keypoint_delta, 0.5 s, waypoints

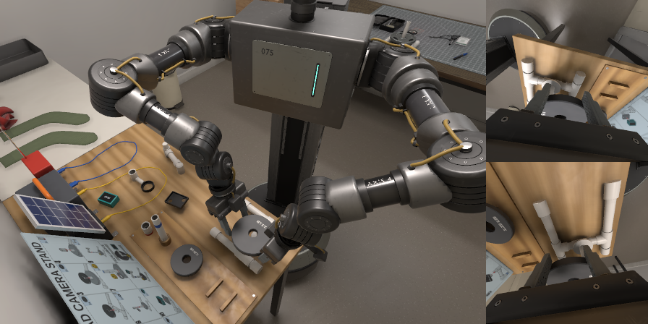R -36 723 431, 23 95 -22, 67 1 74, 61. L 58 720 349, -24 95 21, -66 0 -76, 61. Base. Camera 1587, -2 73 68, 100 2 0

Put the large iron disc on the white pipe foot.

R526501529507499499501498493 L518503535498497509494497501 B500500500
